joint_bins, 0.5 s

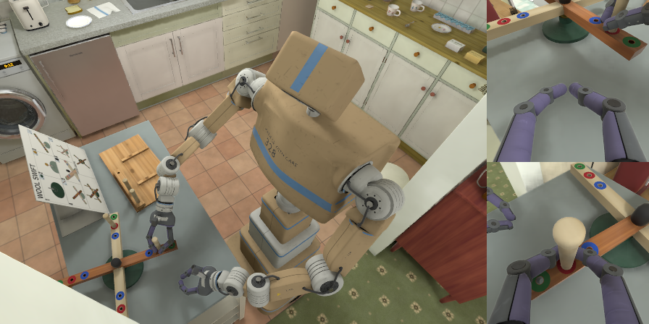R joints 37 17 -35 73 -41 -29 128, 562 -95 87, 56 53 -64, 68 -73 0, 4, tips 0 -12 145, 0 9 146. L joints 28 11 -33 72 -31 -24 114, 535 41 58, 57 -60 -56, -72 -69 0, 2, tips 0 10 146, 0 -9 146. Torso joints 610. Base. Camera 521 375 1100, -35 -49 -80, -82 57 1

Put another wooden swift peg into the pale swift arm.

128 162 144 127 111 141 142 60 128 120 128 128 136 129 128 128 128 128 128 128 128 5 128 128 128 128 128 128 128 128 128 128
